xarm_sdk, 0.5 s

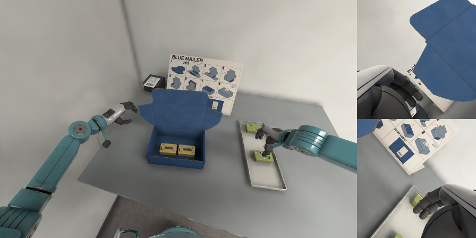R 448 -352 114, 0 0 -100, 100 -10 0, 68, tips 15 5 125, 21 88 125, 4 88 125. L 582 218 153, 53 -37 -77, -63 43 -64, 36, tips 15 -21 124, 21 -73 125, 4 -73 125. Base. Head 0 48. Camera 121 0 645, 67 0 -75, 0 -100 0
right.set_servo_cartesian([447.8, -351.8, 114.3, 179.8, -0.2, 84.3])
right.set_gripper_position(604)
right.move_thumb(14.8, 5.0, 124.6)
right.move_index(21.5, 88.0, 125.5)
right.move_middle(4.0, 88.4, 125.5)
left.set_servo_cartesian([581.9, 218.0, 153.1, -140.1, -0.2, -124.5])
left.set_gripper_position(322)
left.move_thumb(15.2, -21.2, 124.2)
left.move_index(21.3, -72.7, 125.2)
left.move_middle(4.0, -72.5, 125.5)
base.move(0.0, 0.0, 0.0)
head.move(0.1, 48.2)

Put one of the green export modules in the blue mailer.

right.set_servo_cartesian([444.0, -395.5, 107.1, 179.9, -0.1, 84.3])
right.set_gripper_position(606)
right.move_thumb(15.1, 4.4, 124.5)
right.move_index(21.4, 88.2, 125.5)
right.move_middle(4.0, 88.6, 125.5)
left.set_servo_cartesian([582.0, 218.0, 153.0, -140.1, -0.2, -124.4])
left.set_gripper_position(324)
left.move_thumb(15.4, -21.5, 124.3)
left.move_index(21.3, -72.1, 125.2)
base.move(-0.2, 0.1, 0.0)
